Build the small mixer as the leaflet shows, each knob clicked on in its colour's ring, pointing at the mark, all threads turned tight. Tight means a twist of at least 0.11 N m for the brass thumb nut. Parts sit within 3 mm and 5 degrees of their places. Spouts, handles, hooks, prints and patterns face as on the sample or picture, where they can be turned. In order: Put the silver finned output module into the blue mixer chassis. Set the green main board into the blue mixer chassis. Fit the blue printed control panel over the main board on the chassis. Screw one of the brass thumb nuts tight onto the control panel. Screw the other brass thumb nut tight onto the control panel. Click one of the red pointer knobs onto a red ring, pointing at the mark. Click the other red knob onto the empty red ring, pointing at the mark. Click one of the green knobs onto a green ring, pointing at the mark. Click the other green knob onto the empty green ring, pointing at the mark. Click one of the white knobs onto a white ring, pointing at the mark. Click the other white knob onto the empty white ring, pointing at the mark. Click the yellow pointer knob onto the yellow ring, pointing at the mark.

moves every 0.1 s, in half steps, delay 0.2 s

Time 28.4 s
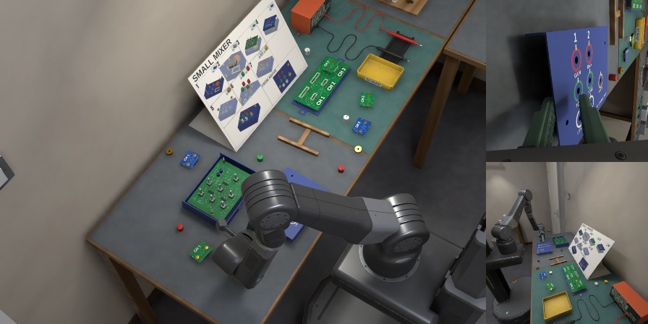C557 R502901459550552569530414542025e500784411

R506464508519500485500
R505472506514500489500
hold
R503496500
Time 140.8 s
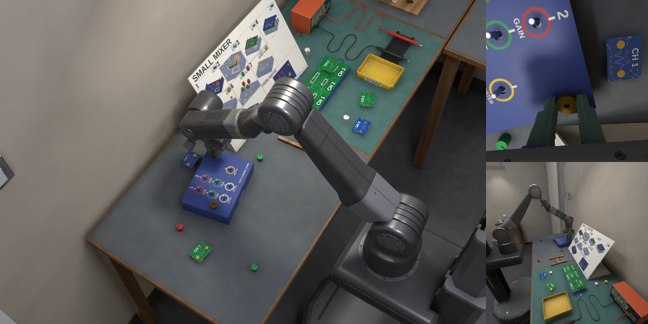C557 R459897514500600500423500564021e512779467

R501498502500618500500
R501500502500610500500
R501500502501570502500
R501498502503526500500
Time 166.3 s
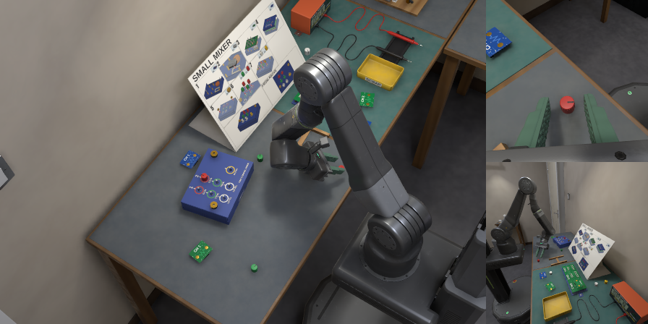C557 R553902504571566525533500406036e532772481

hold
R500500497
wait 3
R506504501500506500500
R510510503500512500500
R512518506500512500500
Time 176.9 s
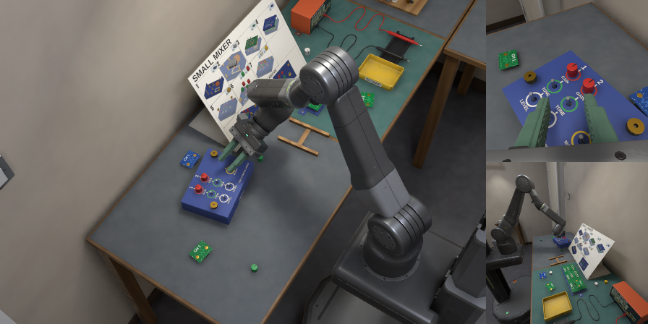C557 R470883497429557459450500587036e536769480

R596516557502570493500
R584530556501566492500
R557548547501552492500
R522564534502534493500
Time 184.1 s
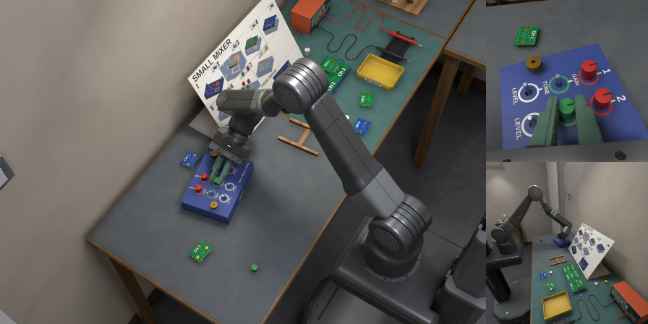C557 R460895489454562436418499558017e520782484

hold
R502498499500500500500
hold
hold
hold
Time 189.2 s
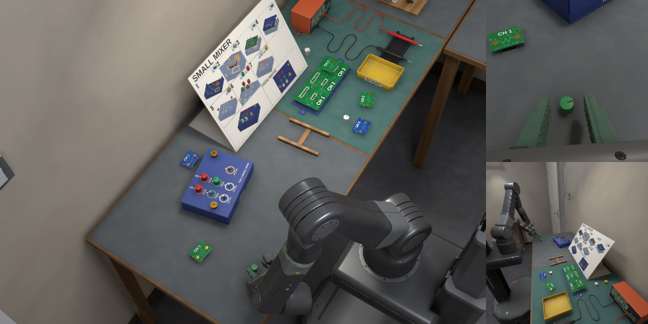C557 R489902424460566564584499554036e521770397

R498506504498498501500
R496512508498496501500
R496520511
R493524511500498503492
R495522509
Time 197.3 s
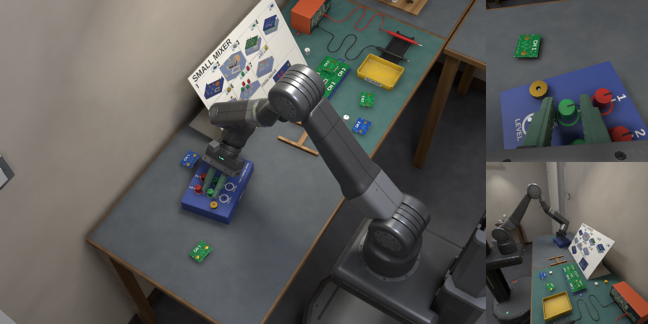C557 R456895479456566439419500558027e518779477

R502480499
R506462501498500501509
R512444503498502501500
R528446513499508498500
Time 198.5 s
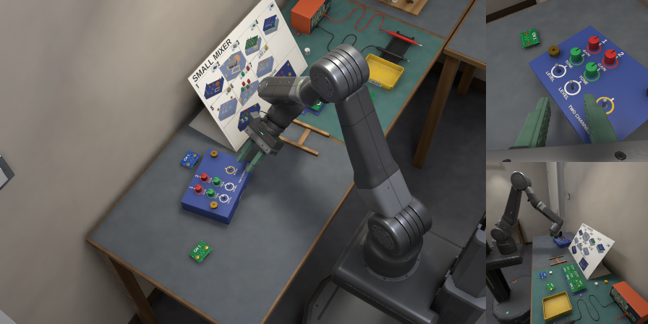C557 R484883495439564453444507583036e541766479

R592502552499538498500
R593500554499538498500
R592500555500538500500
R593502554500540500500
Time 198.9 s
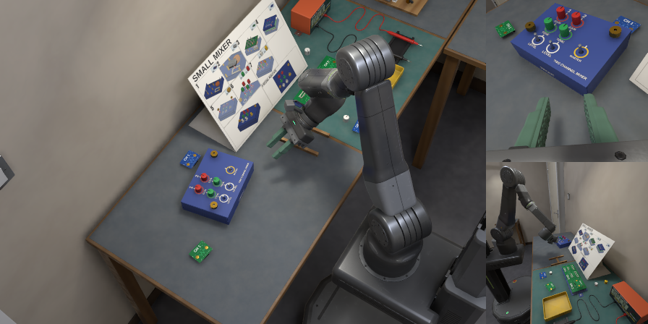C557 R504883508428563471470509595036e555763482

R593502554502540499500
R594502556503538498500
R594502556504538499500
R594502556504538499500
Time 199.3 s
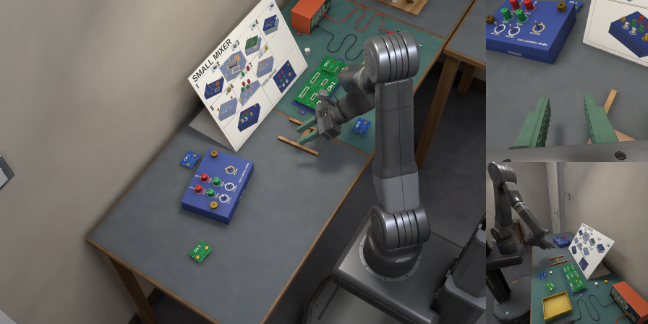C557 R525884520423563494499509600036e569761484

R594502556504536499500
R594502556506534498500
R597504556506534498500
R589512555507532499500
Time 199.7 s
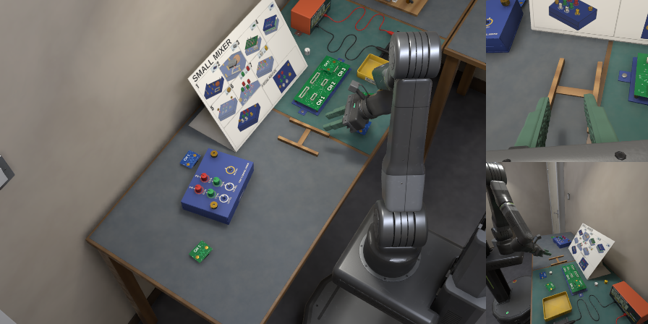C557 R547885533425563517527506596036e582761485

R574528556507530499500
R548546549506522498500
R518562539505514496500
R495560527
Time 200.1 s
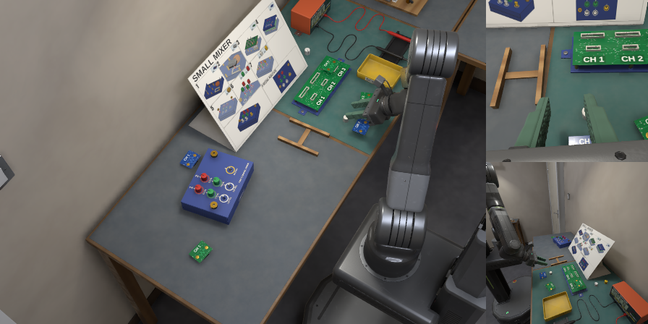C557 R565889545431562537549502587036e592764489

R487542513
R491522505
R494508499
hold
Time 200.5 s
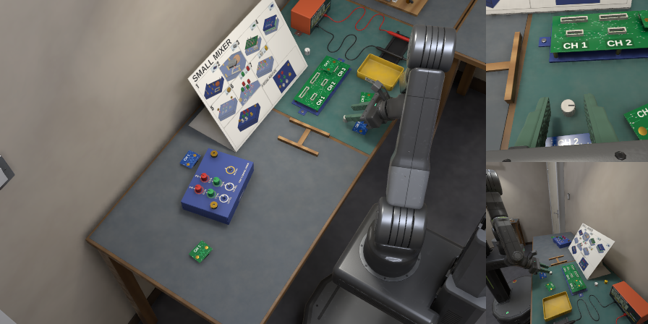C557 R565900551434563541552500585036e595773500

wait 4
R499500498
R498500497
hold
R499498498
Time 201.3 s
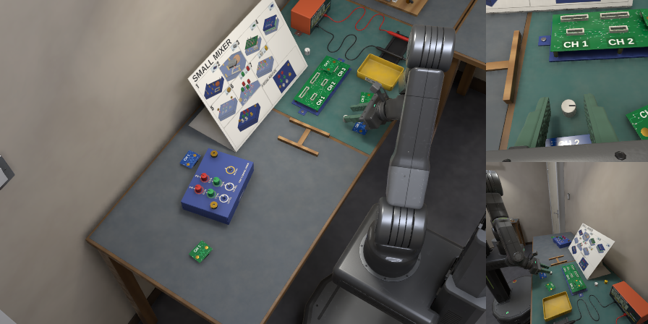C557 R564901551434563541552500585036e595774501

hold
R499500498500502500500
R497504500500506500500
R497512502500510500500
R494520505500512500500
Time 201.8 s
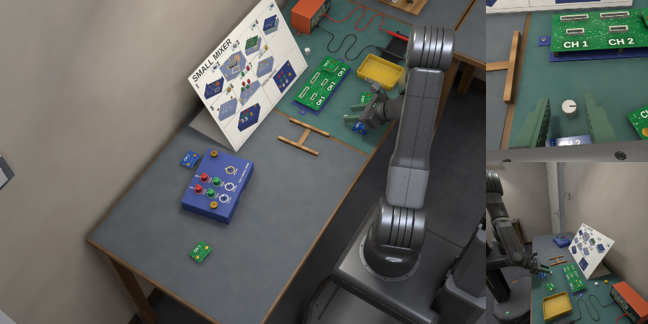C557 R564901551434563541553500585036e595773501

R492526506500510500492
R491524505
R492518503
R496510501
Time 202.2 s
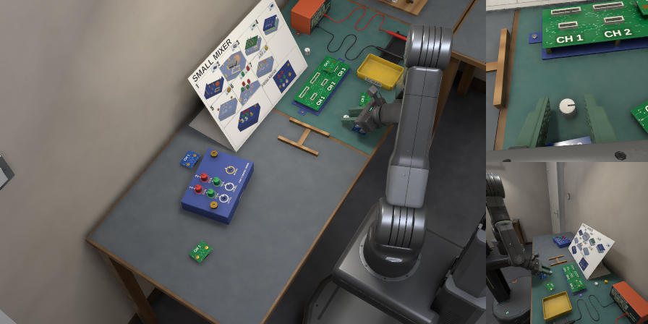C557 R563906552437563546559500581036e595776504

hold
hold
R499498498500500500472
hold
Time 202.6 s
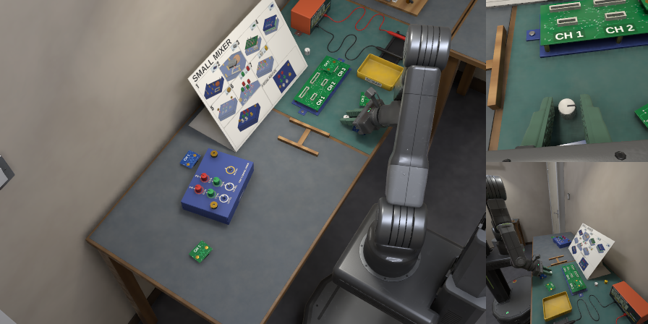C557 R562908552437563546559500581028e595779506

hold
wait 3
R505488496
R509472493
R518450484
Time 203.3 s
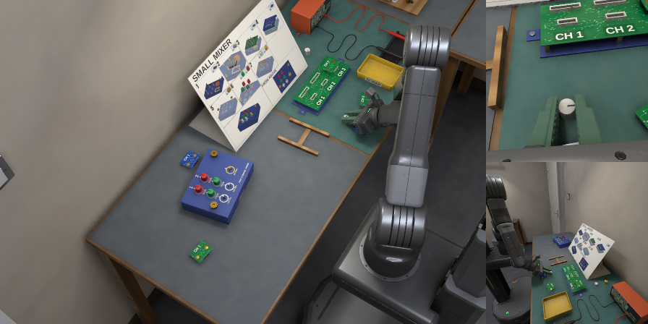C557 R562908553437563546559500581017e594778506

R523432477498500501500
R517424469498496501500
R502426463498488501500
R470444455498478501500
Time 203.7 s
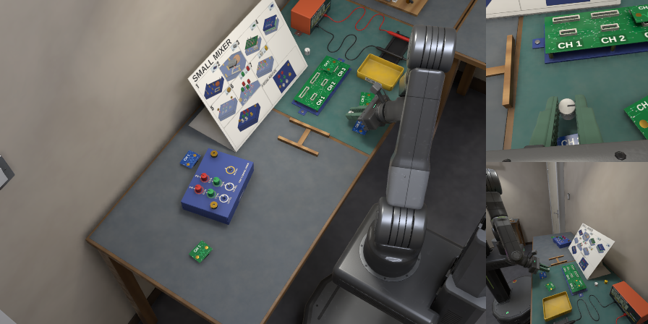C557 R565898550437563546559501580017e595770497

R439466449497468502500
R417484446495462504500
R406494442495458504500
R402496440495454504500
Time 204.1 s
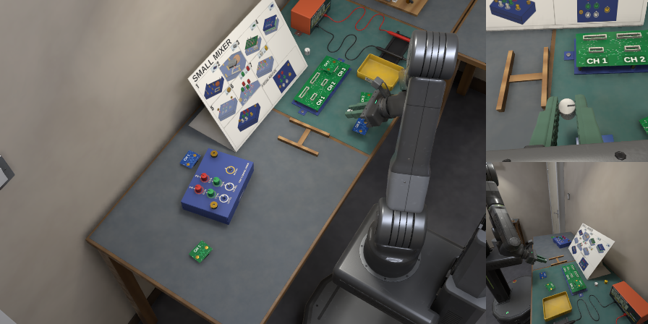C557 R560886540430563535546502589017e590762485

R405496440497452502500
R406498442497452502500
R406498442498452504500
R406498439498450504500
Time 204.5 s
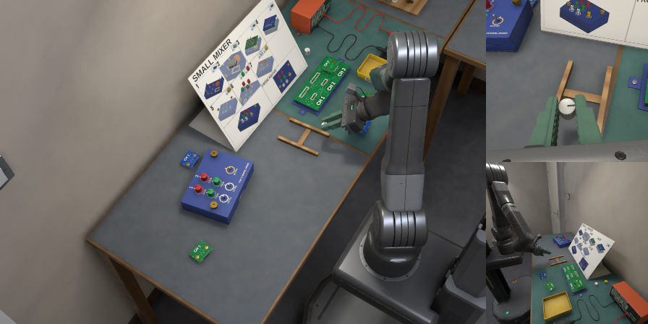C557 R539885528422562507514506599017e579762486

R409496439500450503500
R410496441500450503500
R410498441501450502500
R413498441501448502500
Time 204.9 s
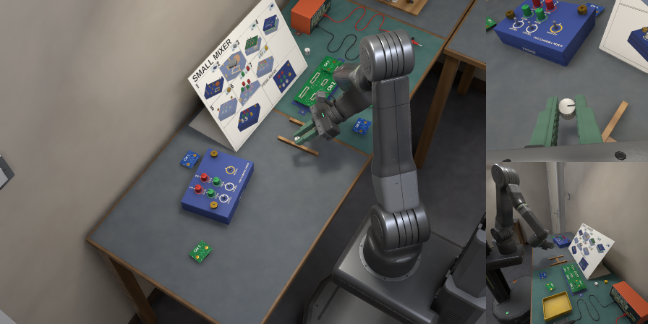C557 R521885516423560480481507598017e565764488

R413496441501448502500
R414498443502450503500
R416498444505452503500
R417498446505452503500
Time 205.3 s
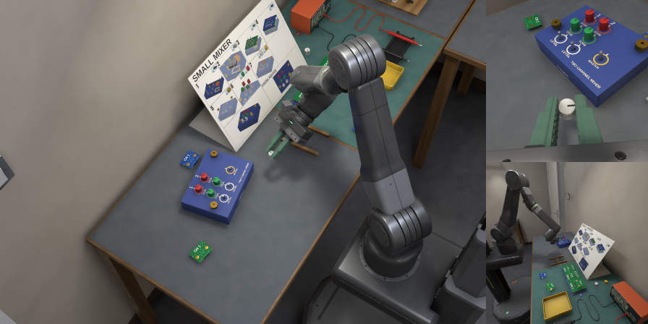C557 R498884502438560449441506580017e549767487

R417496446505454503500
R423498451505458503500
R435500459507464502500
R456506473504478502500
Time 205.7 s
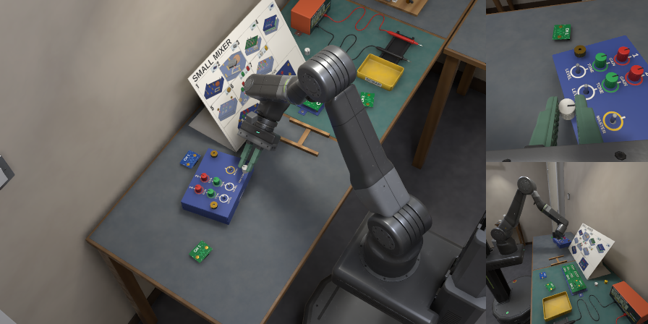C557 R480884490459561432415502553017e533772482

R478508484501488502500
R493504495
hold
hold
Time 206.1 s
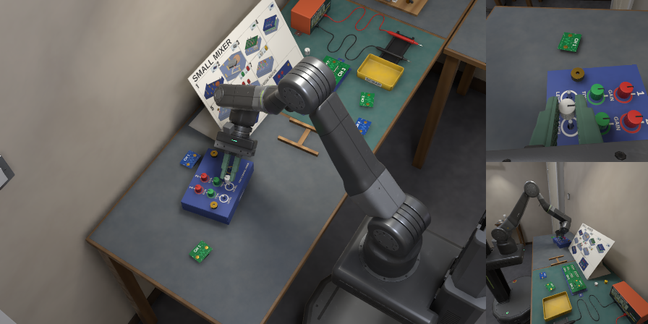C557 R469885484472563427407500536017e524776479

R502500499
hold
R502500499
R504500499
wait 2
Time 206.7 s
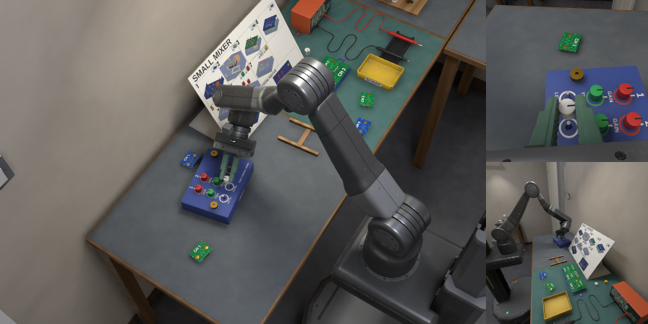C557 R469885484472563427407500536017e523777479

hold
R497502490500502500500
R491508479500506500500
R487512467500508500500
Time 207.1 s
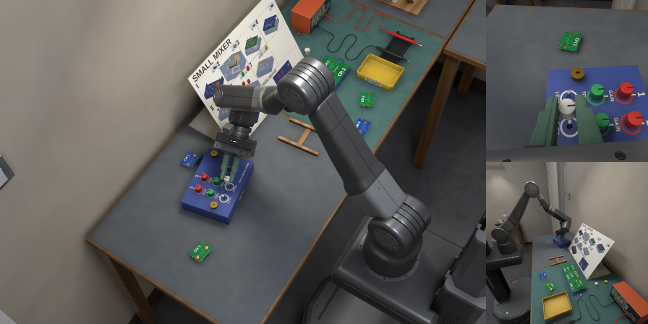C557 R469886484472563427407500536017e523776479

R485514461500508500500
R488514469500506500500
R494514482500504500500
R499514493
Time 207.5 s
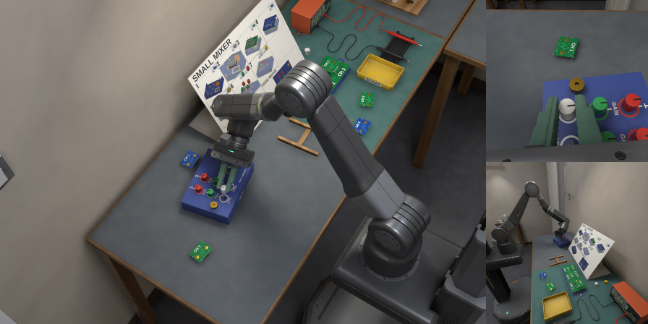C557 R466889477468563429409500541017e522776477

R500512497501502502500
hold
hold
hold
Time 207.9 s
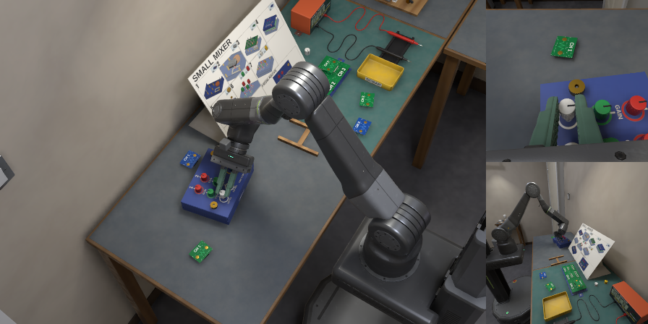C557 R465891476466563430410499543017e520777477

R502504499
hold
R500502500
hold
R502500499
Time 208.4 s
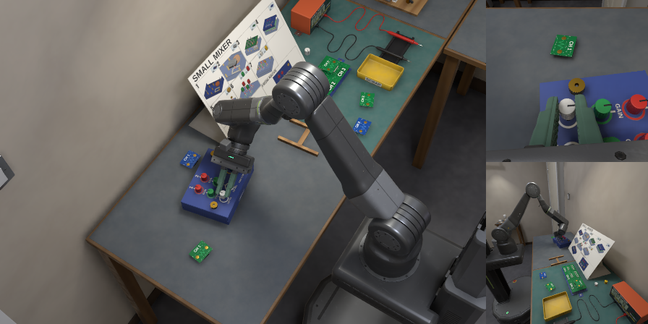C557 R465892476466563430410499543017e520777477

hold
R502502499502500499500
R502502499
R502502499
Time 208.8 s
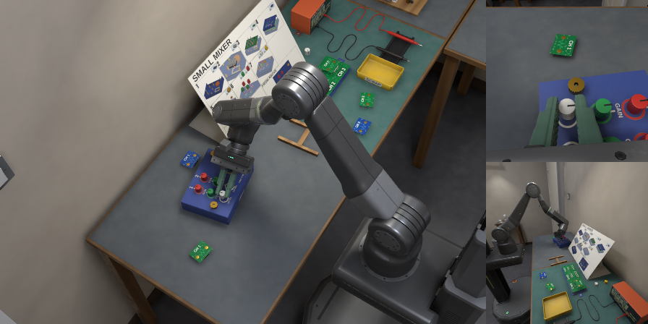C557 R465892476466563430410499543017e520777477

R502504499
R502504499502500499500
R500502500
R502502499
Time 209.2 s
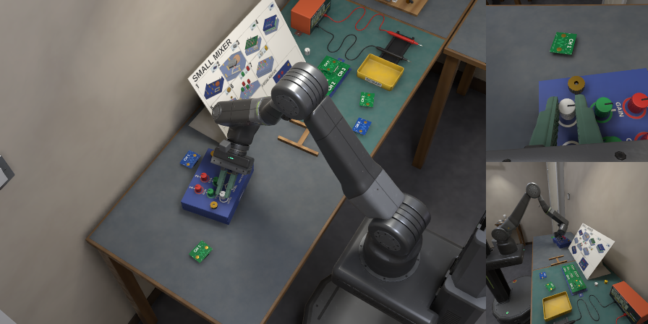C557 R465893476467564430410500543017e520778477

R503502500
R503502500503500500500
R500502500
R502502499
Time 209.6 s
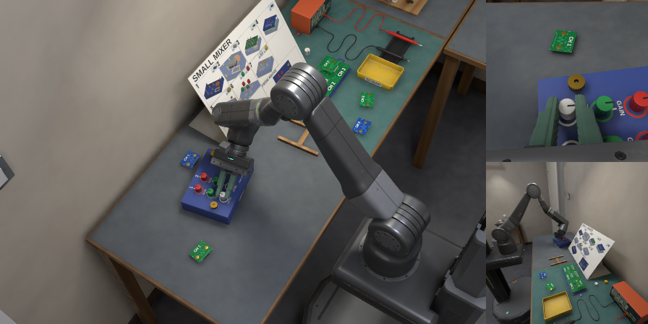C557 R465894476467564431410500543017e519778477

R502504499
R502504499502498499500
R502502499
R502504499502500499500
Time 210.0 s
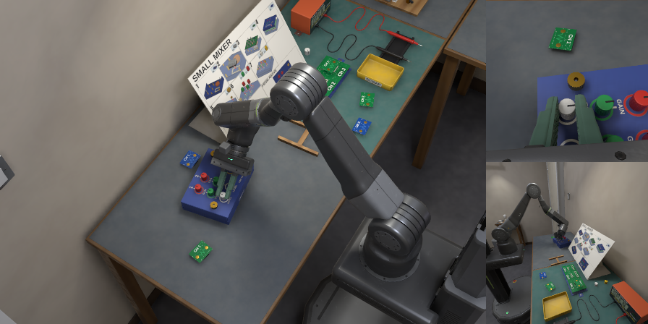C557 R465895476467565432410499543017e519778477

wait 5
R502498499500500500500
hold
hold
hold
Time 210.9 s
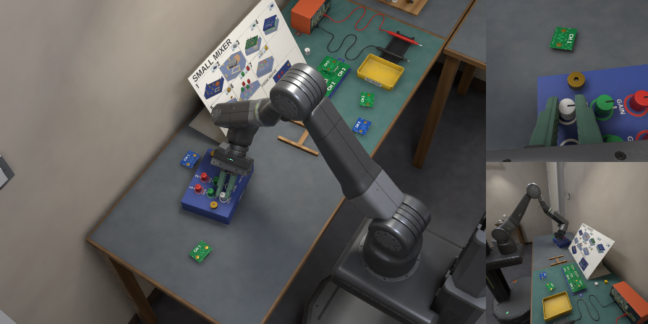C557 R465895476468565431409500542017e519778477

hold
R502500499
R502502499
R502506499
R500512497
R500516497
R500520497
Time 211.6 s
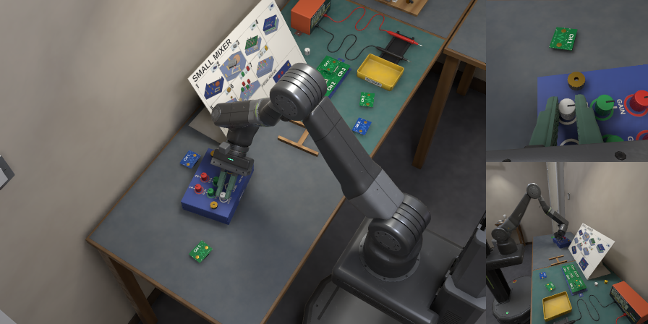C557 R465895476468565431409500542017e519778477

R500522497
R500520497
R500510497
R502504499
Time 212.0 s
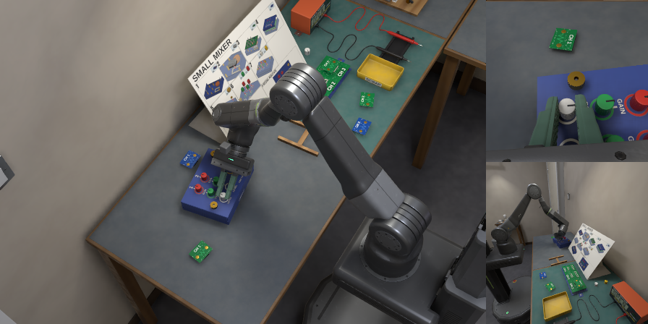C557 R465895476467564430409499542017e518779478

R502502499
hold
hold
R502498499500500500500
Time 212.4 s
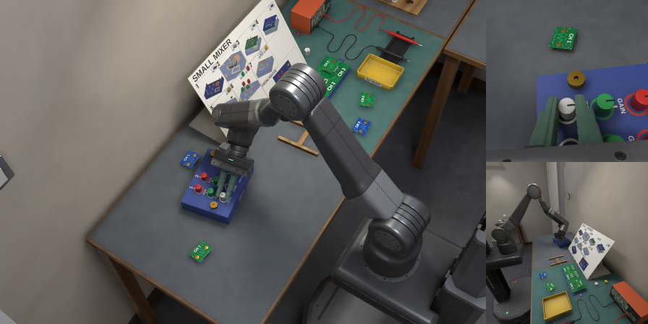C557 R465895476468565431409500542017e519779477

hold
hold
hold
R502500499500500500510
R502500499500500500509
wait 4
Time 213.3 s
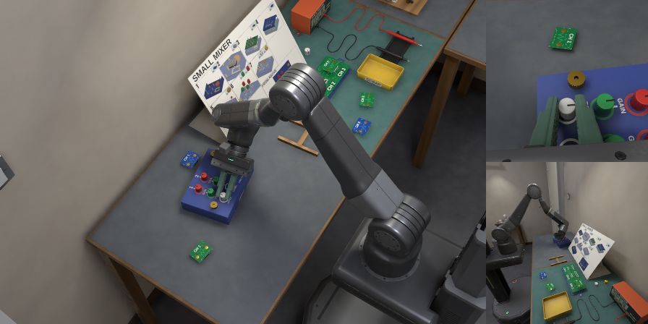C557 R465895476468565431409500542017e519779478

R502494499
R502482499502500499500
R501466502502500499510
R505446506502502499500
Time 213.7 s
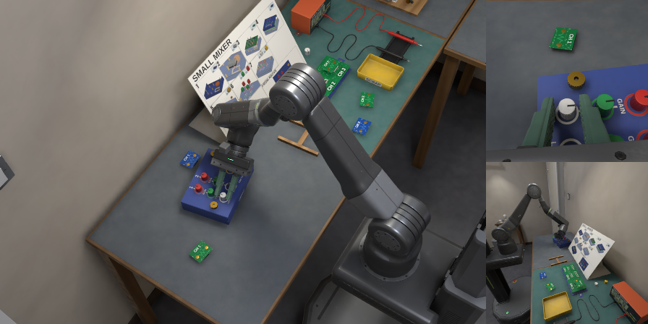C557 R465895476468565431409500542026e519779477

R513442523502508496500
R527458550501518492500
R538480574502526486500
R546494591500530484500
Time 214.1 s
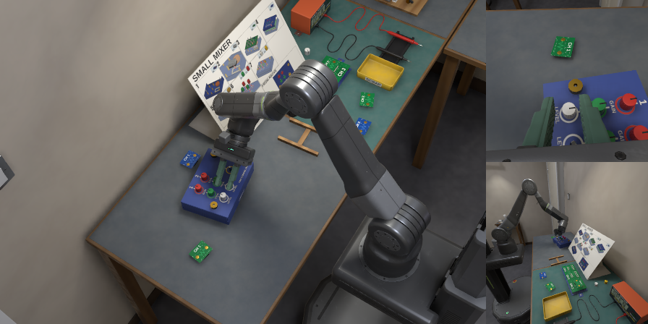C557 R467884480467567433411502546034e524773474

R549498599502532483500
R551500600503532485500
R552500599503532485500
R552502599503534485500
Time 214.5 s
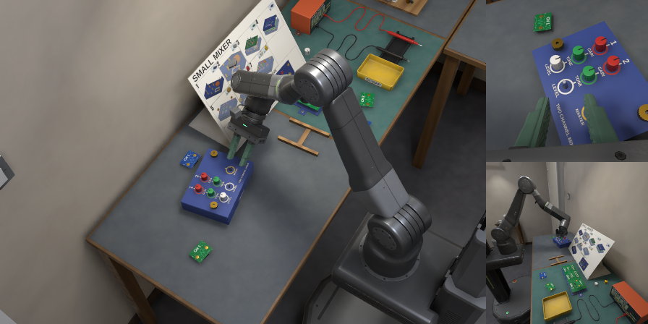C557 R477883500460572442425511565036e533771480

R551502600504534486500
R552500599504532486500
R551500600504532486500
R551500600503530488500
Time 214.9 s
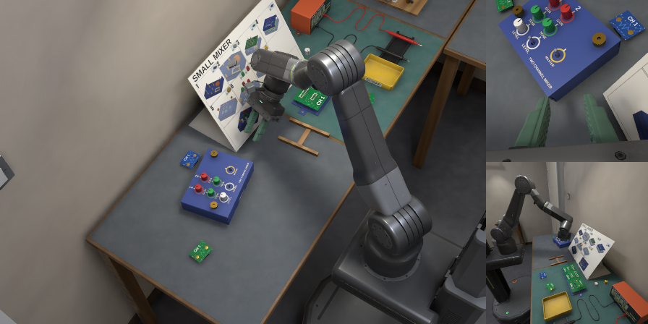C557 R489883523455577455446517582036e540771487

R552500599504530489500
R552500599507532489500
R552500599507532489500
R552500599505530491500
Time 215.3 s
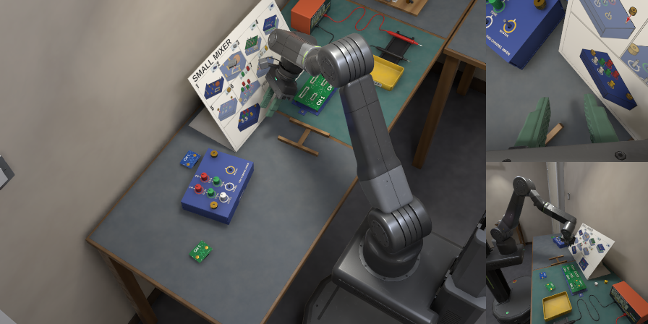C557 R498883543453582466465519592036e547774495

R552500599505530491500
R552498599507530489500
R552498599508530491500
R552500599507530492500
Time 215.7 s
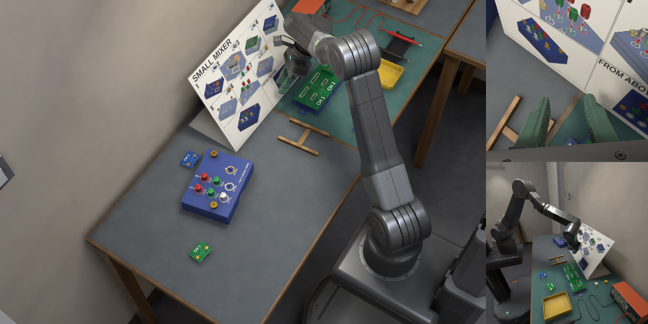C557 R512884568454587482492516598036e552778502

R553498600508530494500
R553498600509530493500
R553498600511530494500
R551500600511528494500
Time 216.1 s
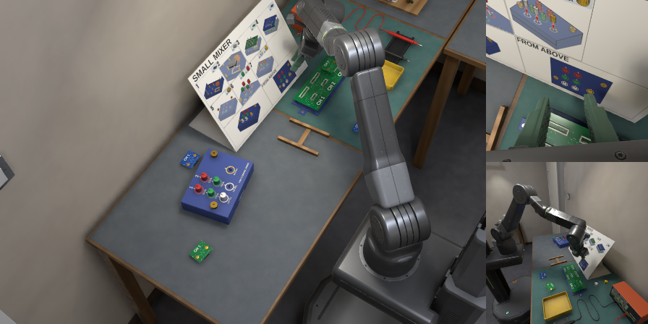C557 R523883591456590497516511598036e557785510

R551506597510528497500
R544522595510526497500
R534540582510522497500
R514562557509516498500
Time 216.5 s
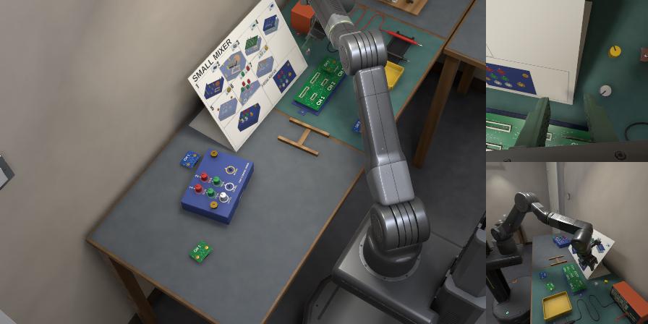C557 R535885613460591512537504593036e561795518

R500566533
R493552513503504500500
R494530502
R498510497
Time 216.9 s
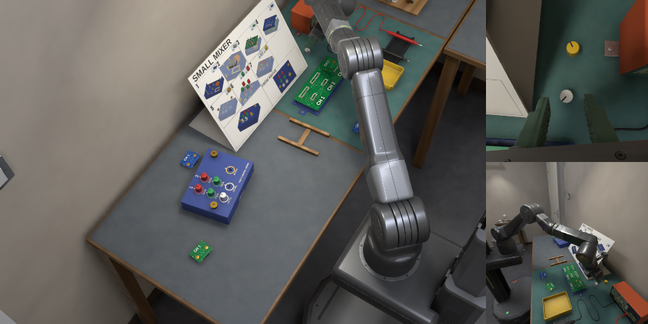C557 R538898625463591519545500589036e561808526

hold
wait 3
R499496496
hold
hold
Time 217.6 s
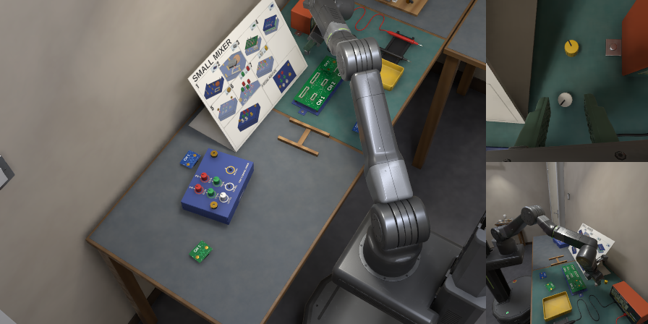C557 R537900625463591520546499589036e561811527

hold
R499506496
R496516495500498500500
R495526497
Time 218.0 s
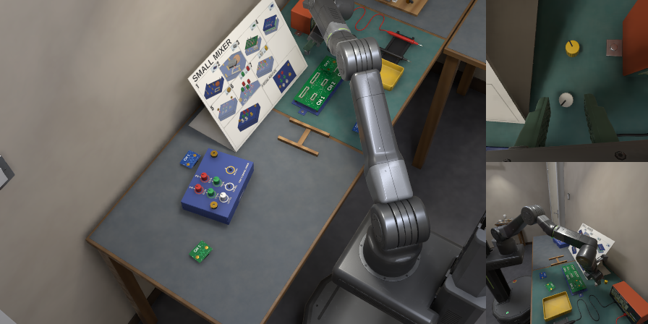C557 R537900625463591520546499589036e561810527

R494530499498500501492
R494526499
R497520500
R499508498
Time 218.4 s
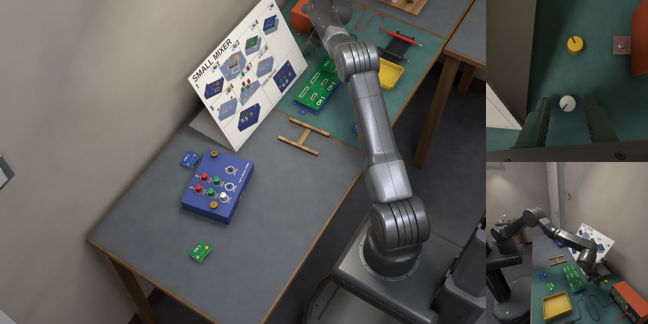C557 R536907625462591519546500589036e560814528

hold
hold
R500498497502500499472
hold
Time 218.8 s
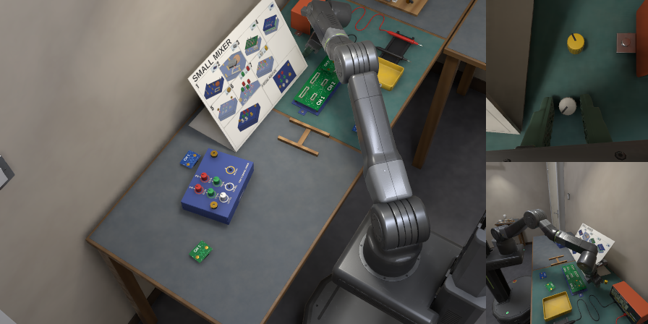C557 R535909625462591519546500589028e560816529

hold
hold
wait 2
R503484498
R506466495
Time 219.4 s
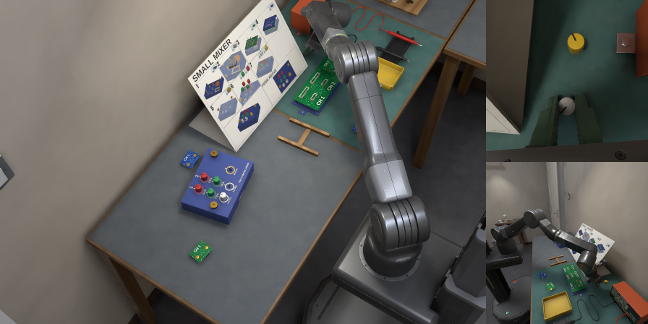C557 R535909625463591519546500589017e559815529

R512438493
R514420486500498500500
R511412471500488497500
R500418454501478492500
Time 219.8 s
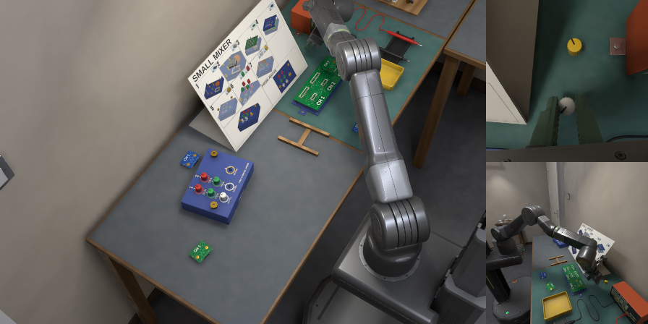C557 R537900624463591520546499589017e560811527

R480442432502460486500
R462470413501444482500
R452488400502434480500
R450494397502430480500
